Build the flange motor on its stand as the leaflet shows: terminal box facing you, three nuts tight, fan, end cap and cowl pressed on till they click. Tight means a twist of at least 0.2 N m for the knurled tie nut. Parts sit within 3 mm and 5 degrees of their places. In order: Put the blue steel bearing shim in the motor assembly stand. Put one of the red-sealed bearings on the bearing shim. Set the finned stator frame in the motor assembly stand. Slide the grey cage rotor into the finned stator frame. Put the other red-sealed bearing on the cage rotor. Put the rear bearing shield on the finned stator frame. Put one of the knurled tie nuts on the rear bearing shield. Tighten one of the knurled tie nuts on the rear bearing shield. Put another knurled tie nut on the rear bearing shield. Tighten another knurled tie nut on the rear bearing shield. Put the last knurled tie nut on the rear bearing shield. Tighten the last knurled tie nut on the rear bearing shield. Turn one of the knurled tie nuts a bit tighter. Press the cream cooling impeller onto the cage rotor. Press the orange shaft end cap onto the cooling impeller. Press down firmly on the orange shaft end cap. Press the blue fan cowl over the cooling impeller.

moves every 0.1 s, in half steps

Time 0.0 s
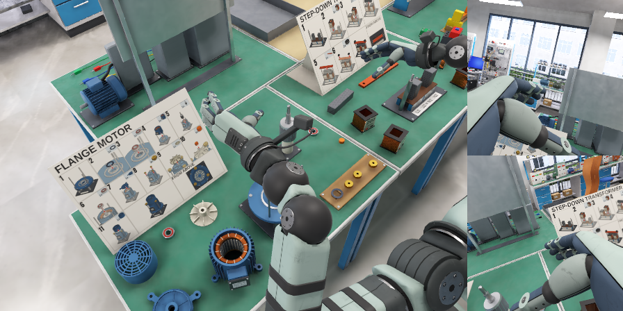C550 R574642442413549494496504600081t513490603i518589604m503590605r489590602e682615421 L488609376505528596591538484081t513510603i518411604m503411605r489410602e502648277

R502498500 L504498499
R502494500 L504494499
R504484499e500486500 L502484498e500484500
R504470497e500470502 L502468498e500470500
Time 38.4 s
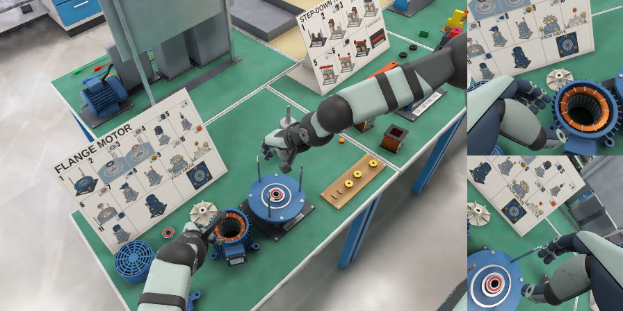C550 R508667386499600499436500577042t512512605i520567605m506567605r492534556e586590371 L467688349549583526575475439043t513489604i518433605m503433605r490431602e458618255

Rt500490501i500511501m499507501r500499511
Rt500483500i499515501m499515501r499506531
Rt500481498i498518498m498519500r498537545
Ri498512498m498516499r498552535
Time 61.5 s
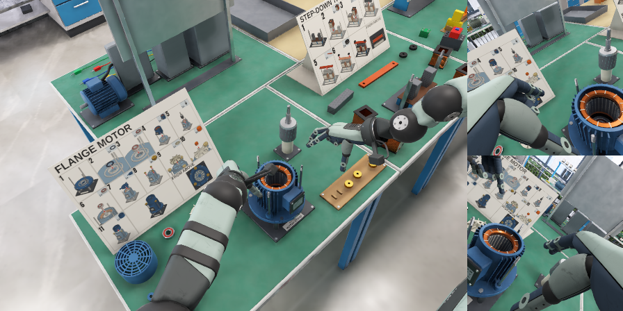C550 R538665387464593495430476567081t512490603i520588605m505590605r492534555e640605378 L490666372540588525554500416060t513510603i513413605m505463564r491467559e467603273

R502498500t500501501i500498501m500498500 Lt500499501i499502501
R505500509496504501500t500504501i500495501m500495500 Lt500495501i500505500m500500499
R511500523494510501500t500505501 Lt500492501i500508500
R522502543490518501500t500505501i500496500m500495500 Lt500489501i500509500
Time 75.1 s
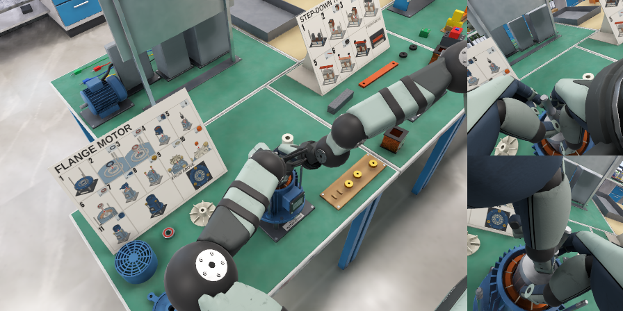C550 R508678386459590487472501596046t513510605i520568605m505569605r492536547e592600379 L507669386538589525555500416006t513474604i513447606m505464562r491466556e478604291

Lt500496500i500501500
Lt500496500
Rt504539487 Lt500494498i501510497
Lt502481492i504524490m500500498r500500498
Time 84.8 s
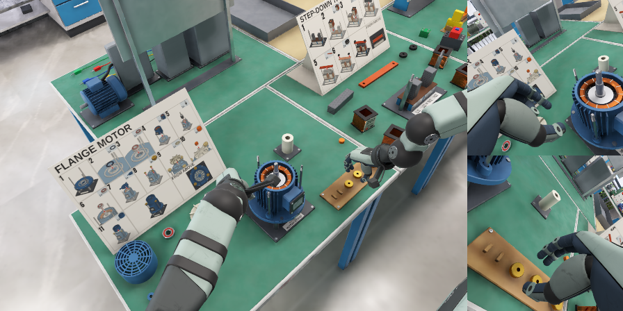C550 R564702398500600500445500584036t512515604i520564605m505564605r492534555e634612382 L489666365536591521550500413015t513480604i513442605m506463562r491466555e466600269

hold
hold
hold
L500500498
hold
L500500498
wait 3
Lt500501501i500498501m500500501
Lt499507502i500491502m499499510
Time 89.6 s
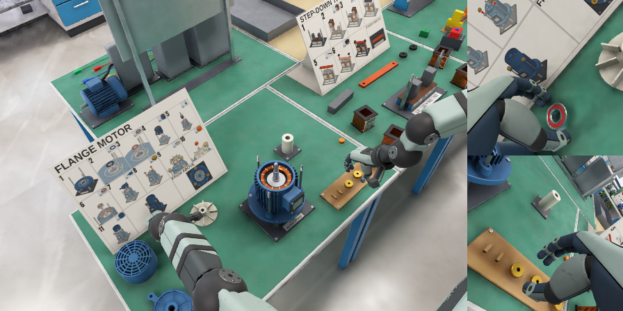C550 R564702398500600500445500584036t512515604i520564605m505564605r492534555e634612382 L428718370500600499564499423049t513491604i520430605m505430605r491466556e479640296

L501504496
hold
hold
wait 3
L503496493
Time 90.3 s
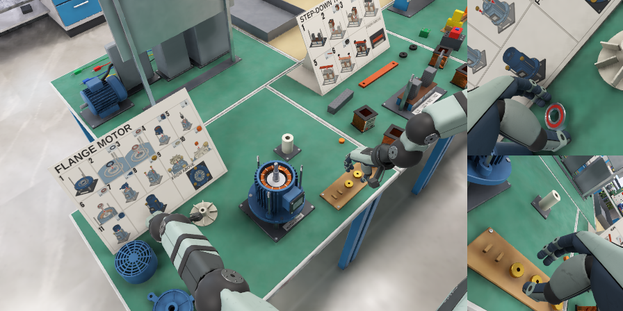C550 R564702398500600500445500584036t512515604i520564605m505564605r492534555e634612382 L428719370500600500564500423049t513491604i520430605m505430605r491466556e480641297

hold
L503496493
hold
hold
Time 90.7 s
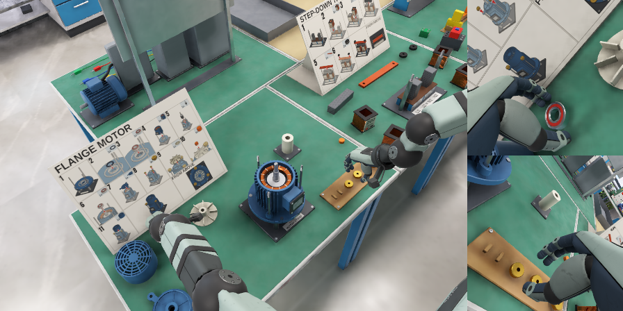C550 R564702398500600500445500584036t512515604i520564605m505564605r492534555e634612382 L428719370500600500564500423049t513491604i520430605m505430605r491466556e479640296

hold
L503500495
L503502495
L501504496
L501506496
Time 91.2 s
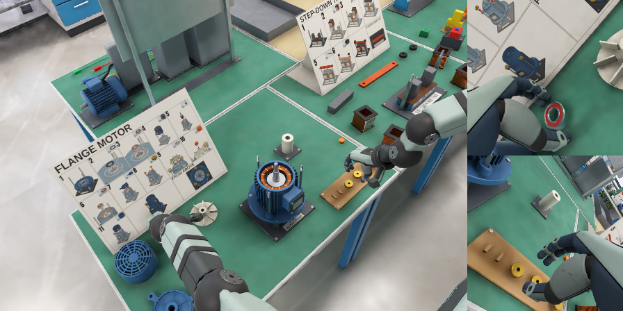C550 R564701398500600500445500584036t512515604i520564605m505564605r492534555e634612382 L428719370500600500564500423048t513491604i520430605m505431605r491466556e479641296

L503508493
L503498493i500499500
Lt500501500m500498501
L501498496
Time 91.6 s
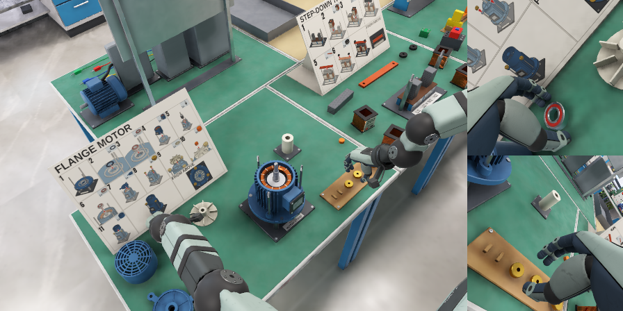C550 R564702398500600500445500584036t512515604i520564605m505564605r492534555e634612382 L428719370500600500564500423049t513492604i520429605m505430605r491466556e479641296

hold
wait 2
Lt500496500i500504500m500503500
L501500494t500494500i500506500m500505500
hold
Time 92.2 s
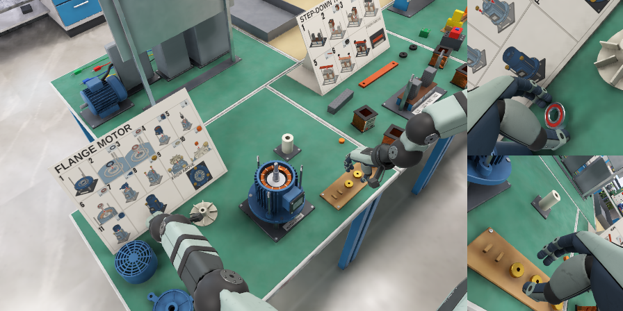C550 R564702398500600500445500584036t512515604i520564605m505564605r492534555e634612382 L428719370500600500564500423043t513488604i520434605m505432605r491466556e479641296

Lt500495500i500505500m500505500
Lt500496500i500505500m500505500
Lt500496500m500505500
Lt500496500i500504500m500505500
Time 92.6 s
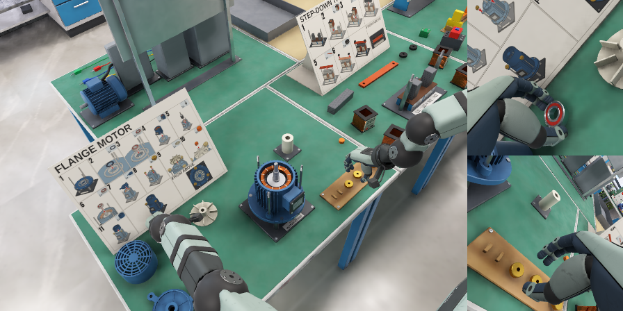C550 R564701398500600500445500584036t512515604i520564605m505564605r492534555e634612382 L428719370500600500564500423034t513484604i520438605m505437605r491466556e479641296

Lt500499500i500504500m500505500
Lt500501500i500499500m500505500
Lm500505500
Lm500505500
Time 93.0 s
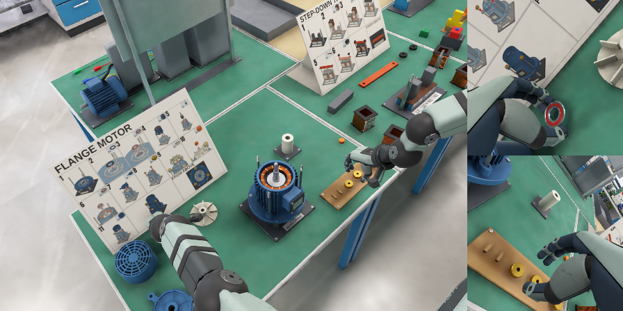C550 R564702398500600500445500584036t512515604i520564605m505564605r492534555e634612382 L428719370500600500564500423032t513485605i520438605m505443605r491466556e479641296

Lt500497500i500501500m501500500
Lt500493499i500504500m500501499r500500499
Lt500488498i499506499m500502498r500500497
Lt501489498m500504499
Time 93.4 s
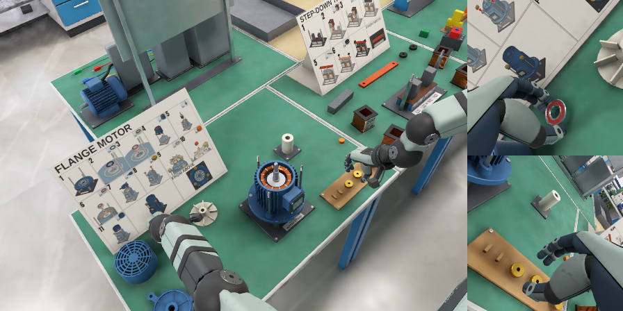C550 R564701398500600500445500584036t512515604i520564605m505564605r492534555e634612382 L428719370500600500564500423027t512482604i520439605m505444604r491466554e479641296

Lt501489498i499507499m500505499
Lt501490498r500500498
Li499507499r500500498
Lr500500498
L503498495r500500498
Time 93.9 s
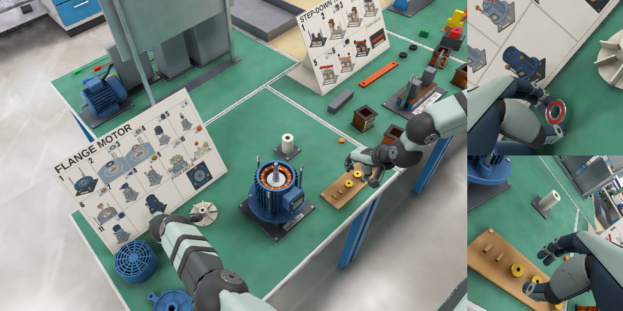C550 R564702398500600500445500584036t512515604i520564605m505564605r492534555e634612382 L428719370500600500564500423027t513481604i520440605m505445605r491466551e479641296

L503494495
L505486495r500499498
L508472497t501493499i500505499m500503499r500499498
L518456499
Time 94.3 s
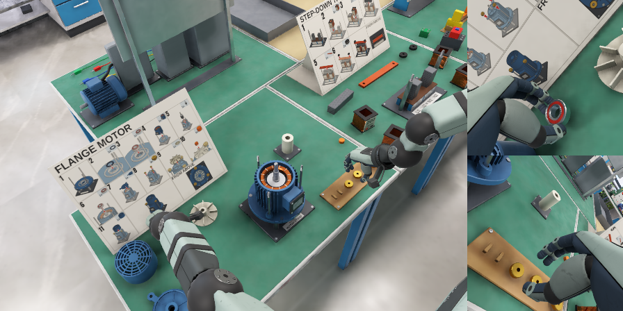C550 R564702398500600500445500584036t512515604i520564605m505564605r492534555e634612382 L429717370500600499564499423027t513482604i520440605m505445605r491465549e477637295

L531440504502502500500r500499498
L546426508m500502499
L560416510500504500500
L572410512500504500500
